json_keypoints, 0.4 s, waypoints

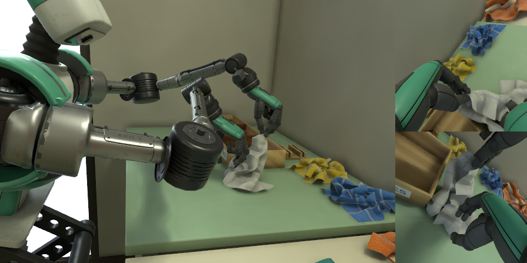R 544 129 65, -2 0 -100, 98 -18 -2, 31, tips 15 23 125, 24 70 125, 6 70 126, -10 40 66, -21 39 59. L 664 152 138, 0 0 -100, -92 40 0, 0, tips 14 -38 125, 25 -47 125, 5 -49 125, -10 -43 56, -22 -41 51. Base. Camera 261 -689 377, 22 94 -26, 98 -21 4
{"right": {"points": [546.7, 129.6, 184.8, 518.9, 134.0, 65.3, 569.2, 124.6, 64.3], "thumb": [15.2, 23.4, 124.6], "index": [23.8, 69.6, 125.3], "middle": [6.2, 69.6, 125.7], "ring": [-9.8, 40.2, 66.4], "little": [-20.9, 39.4, 59.4]}, "left": {"points": [663.9, 152.0, 258.2, 655.3, 156.1, 138.1, 673.6, 148.1, 138.2], "thumb": [14.3, -38.3, 124.6], "index": [24.7, -47.5, 124.8], "middle": [5.1, -49.0, 124.9], "ring": [-9.8, -43.0, 55.9], "little": [-21.7, -41.4, 51.0]}, "base": [0.0, 0.0, 0.000]}

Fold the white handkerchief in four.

{"right": {"points": [569.8, 153.9, 167.0, 542.8, 163.8, 47.8, 589.7, 145.6, 46.3], "thumb": [15.1, 23.6, 124.6], "index": [23.8, 69.5, 125.3], "middle": [6.2, 69.5, 125.7], "ring": [-10.1, 40.2, 65.8], "little": [-21.3, 38.9, 58.9]}, "left": {"points": [663.9, 152.1, 258.6, 655.3, 156.1, 138.5, 673.6, 148.1, 138.6], "thumb": [17.2, -57.2, 117.8], "index": [21.1, -38.2, 121.4], "middle": [5.0, -41.5, 120.9], "ring": [-10.2, -42.5, 56.0], "little": [-20.9, -40.6, 51.8]}, "base": [0.0, 0.1, 0.000]}
